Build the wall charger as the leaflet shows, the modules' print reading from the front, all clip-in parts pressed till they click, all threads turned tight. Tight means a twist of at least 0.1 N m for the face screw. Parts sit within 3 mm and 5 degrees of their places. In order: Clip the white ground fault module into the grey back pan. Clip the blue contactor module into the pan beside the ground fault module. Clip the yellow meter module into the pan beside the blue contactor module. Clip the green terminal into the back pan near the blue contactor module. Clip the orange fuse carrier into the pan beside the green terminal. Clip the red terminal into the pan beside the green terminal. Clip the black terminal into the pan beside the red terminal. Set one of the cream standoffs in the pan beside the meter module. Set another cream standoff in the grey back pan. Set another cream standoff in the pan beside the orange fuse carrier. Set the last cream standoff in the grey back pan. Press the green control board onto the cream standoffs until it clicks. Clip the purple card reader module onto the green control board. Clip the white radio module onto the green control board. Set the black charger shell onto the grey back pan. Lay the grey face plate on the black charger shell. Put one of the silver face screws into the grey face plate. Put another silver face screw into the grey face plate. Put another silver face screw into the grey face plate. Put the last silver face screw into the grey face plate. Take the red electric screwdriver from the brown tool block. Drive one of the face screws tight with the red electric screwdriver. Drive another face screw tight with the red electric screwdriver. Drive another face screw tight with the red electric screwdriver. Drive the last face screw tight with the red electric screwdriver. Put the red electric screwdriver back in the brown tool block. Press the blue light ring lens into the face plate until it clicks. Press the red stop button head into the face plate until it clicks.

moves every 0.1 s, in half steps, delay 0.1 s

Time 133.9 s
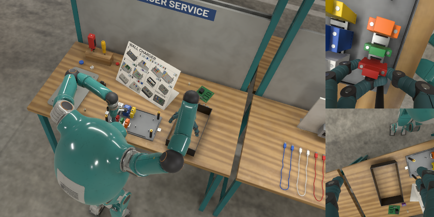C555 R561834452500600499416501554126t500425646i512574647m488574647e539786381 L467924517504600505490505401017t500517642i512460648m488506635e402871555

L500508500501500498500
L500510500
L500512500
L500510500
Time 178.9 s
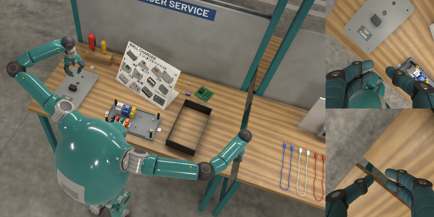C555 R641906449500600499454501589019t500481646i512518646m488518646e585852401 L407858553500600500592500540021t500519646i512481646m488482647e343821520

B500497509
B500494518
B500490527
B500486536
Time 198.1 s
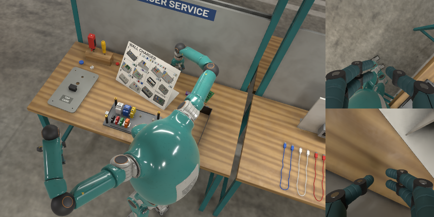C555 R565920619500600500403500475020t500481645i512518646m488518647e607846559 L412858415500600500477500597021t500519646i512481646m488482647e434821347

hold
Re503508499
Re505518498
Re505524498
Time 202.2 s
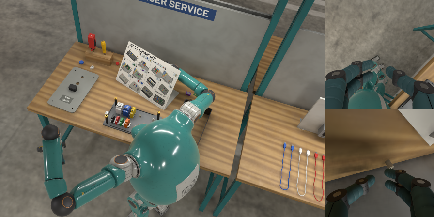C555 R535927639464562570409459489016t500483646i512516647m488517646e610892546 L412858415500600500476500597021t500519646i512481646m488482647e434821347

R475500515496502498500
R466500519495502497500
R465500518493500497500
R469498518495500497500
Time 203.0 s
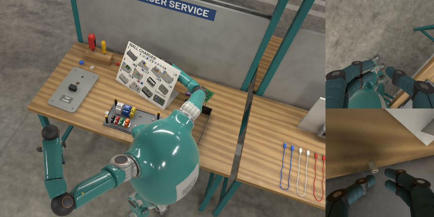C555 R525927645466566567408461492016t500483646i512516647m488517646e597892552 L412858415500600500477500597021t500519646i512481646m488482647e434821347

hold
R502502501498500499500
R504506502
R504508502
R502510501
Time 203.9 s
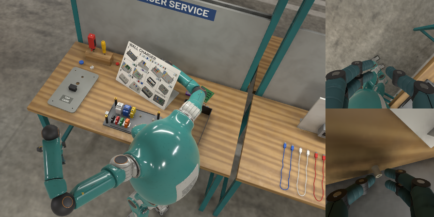C555 R526930645467566567408461492016t500483646i512516647m488517646e597893552 L412858415500600500476500597021t500519646i512481646m488482647e434821347

R500508500
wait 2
Rt500501500i500498500
Rt500505500i500494500m500496501
hold
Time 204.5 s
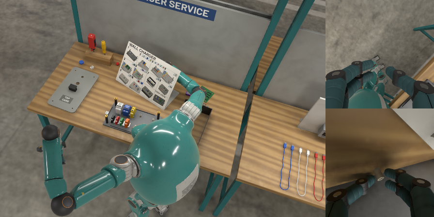C555 R526932645467566567408462492016t500483646i512516647m488517646e597894552 L412858415500600500476500597021t500519646i512481646m488482647e434821347

Rt500505500i500494500m500495500
Rt500505500i500494500m500494500
Rt500500499i500499499m500494499
Rm500494500
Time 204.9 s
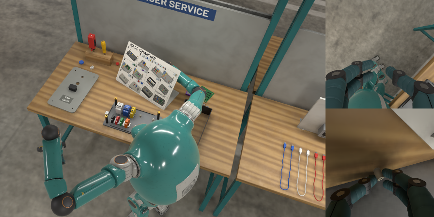C555 R526931645467566567408461492007t500488646i512512648m488512647e597894552 L412858415500600500476500597021t500519646i512481646m488482647e434821347

Rm500494499
Rt500505499i500495499m500499499
Rt500509498i500492498m500498498
Rt500511496i500490497m500497497
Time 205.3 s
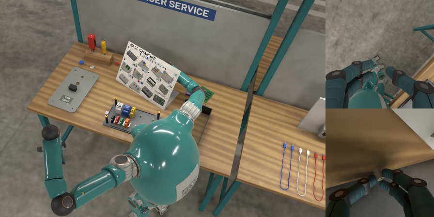C555 R526931645467566567408461492004t500487645i512512647m488505646e597894552 L412858415500600500476500597021t500519646i512481646m488482647e434821347

Rm500497498
Rt500508497i500489496
Rt500506498m500499500
hold
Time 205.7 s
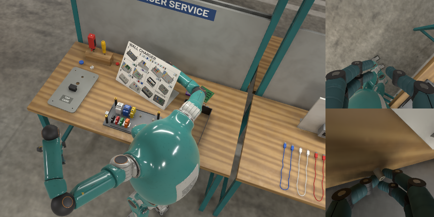C555 R526931645467566567408461492000t500491644i512512648m488503644e597894552 L412858415500600500476500597021t500519646i512481646m488482647e434821347

R509494495t500504498
R524484487t500505498i500497499m500498500
R528484487e535484492
R517494493
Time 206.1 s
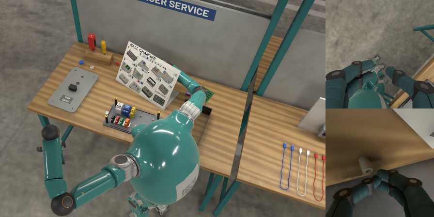C555 R528930644467566567408461492000t500495643i512503645m488504644e600893551 L412858415500600500477500597021t500519646i512481646m488482647e434821347

Rm500497499
Ri500496499
Rt500500501i500499500m500501500
R500498500t500499501i500500501m500501501
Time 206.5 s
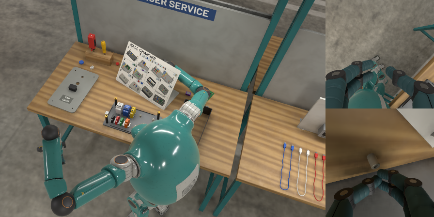C555 R530929643467566567408461492000t500495644i512504645m488504645e602892551 L412858415500600500476500597021t500519646i512481646m488482647e434821347

R499500497499498502500
R497502496496494503500t500501500i500499500
R495502496493488505500t500502499i500498499m500499500
R494502495490486506500t500505498i500496498m500496499
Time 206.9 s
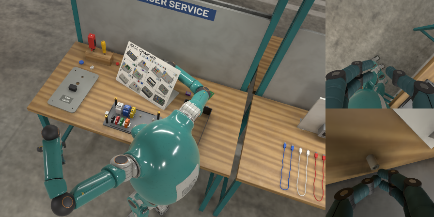C555 R530929642465567565409460491000t500494645i512504646m488505646e603891551 L412858415500600500476500597021t500519646i512481646m488482647e434821347

R495502496490484506500t500506497i500495498
R495500497490484506500t500501500i500499500m500499500
R495500496488484506500t500501500i500499500
R495504496488484506500
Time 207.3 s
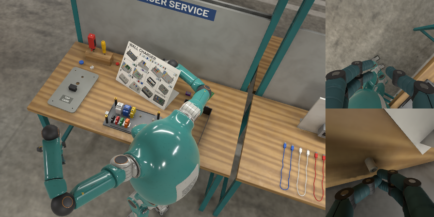C555 R528930641454569556412455484000t500495644i512503646m488504646e603889552 L412858415500600500476500597021t500519646i512481646m488482647e434821347

R497504496488484506500
R497504496488486506500
R497504496488486506500t500502499i500498499
R500508496488484506500
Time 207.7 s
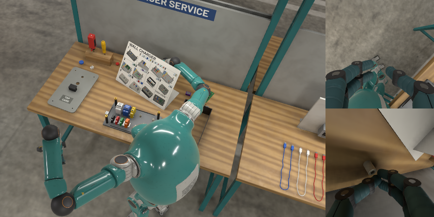C555 R527930640445572543416450478000t500494645i512504646m488504646e602887553 L412858415500600500476500597021t500519646i512481646m488482647e434821347

R502508496489484504500
R502508496492488503500
R502506496495492502500
R507504495
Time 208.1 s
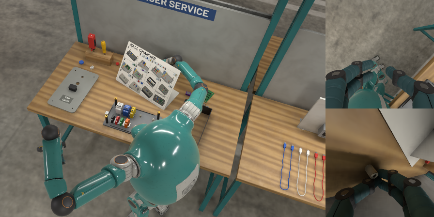C555 R527932639439573531421445473000t500495645i512504646m488504646e598888555 L412858415500600500476500597021t500519646i512481646m488482647e434821347

R511500492
R513500491
R519498489
R526500483m500498499
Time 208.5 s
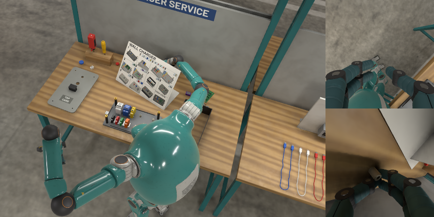C555 R529932637438573530421445472000t500495645i512504646m488504646e600888554 L412858415500600500476500597021t500519646i512481646m488482647e434821347

R533500478t500505498i500496499m500496499
R539500474t500502499i500498499m500498499
R544500472
R545500471t500502499i500498499
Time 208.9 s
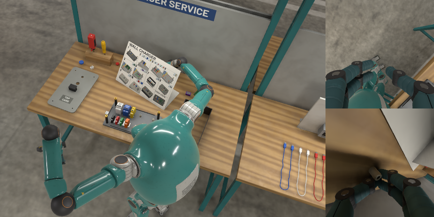C555 R536932633438573530421445472000t500495645i512503646m488503646e608887550 L412858415500600500477500597021t500519646i512481646m488482647e434821347

R548500470
R548500470
R548500470
R546500469
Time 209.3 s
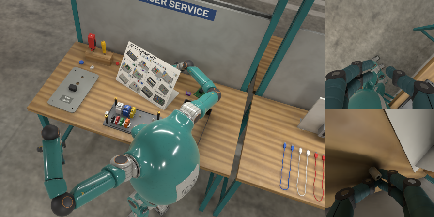C555 R547932626438573530421445472000t500495645i512503646m488504646e619885544 L412858415500600500476500597021t500519646i512481646m488482647e434821347

R546500469
R548500470
R547502471
R542502472t500503499
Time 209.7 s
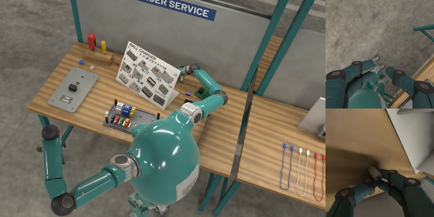C555 R557932619438573529421445472000t500495645i512503646m488504646e628883536 L412858415500600500476500597021t500519646i512481646m488482647e434821347

R539500474e525504467
R533500478
R529500481
R522500486 L500500500
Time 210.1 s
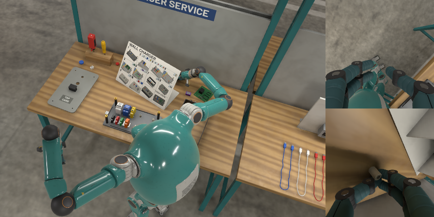C555 R566933614438573529421445472000t500495645i512503646m488504646e634883529 L412858415500600500476500597021t500519646i512481646m488482647e434821347

R516500490
hold
hold
hold
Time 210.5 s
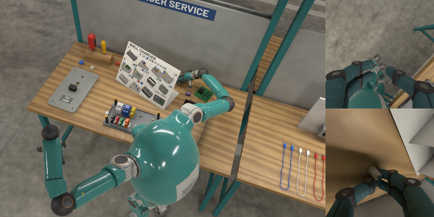C555 R569932611438573529421445472000t500495645i512503646m488504646e636883526 L412858415500600500477500597021t500519646i512481646m488482647e434821347

R494490504498498499500t500502499i500499499m500499500
R489478508497494496500t500496500i500504500m500504500
R492478507496484489500t500489501i500511501m500511501
R496486505494474484500t500487501i500514501m500514501
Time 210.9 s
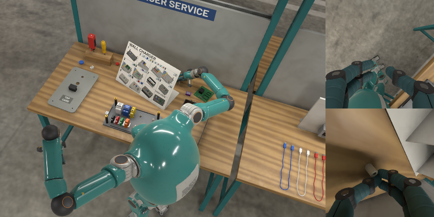C555 R568930612438574527421445471000t500494645i512504646m488504646e635881528 L412858415500600500476500597021t500519646i512481646m488482647e434821347

R496486503493470481500
R499488502494470480500
R500490500497470479500
R498490499497470479500t500499500
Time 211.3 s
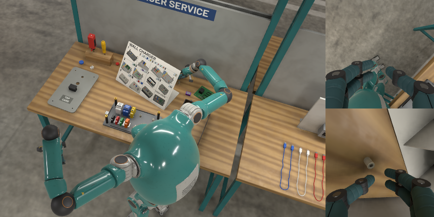C555 R568927612445583512422455457018t500482646i512517647m488517647e631874538 L412858415500600500476500597021t500519646i512481646m488482647e434821347

R500490500497470479500
R500492500499470479500
R501494498501472480500
R501494498501470479500
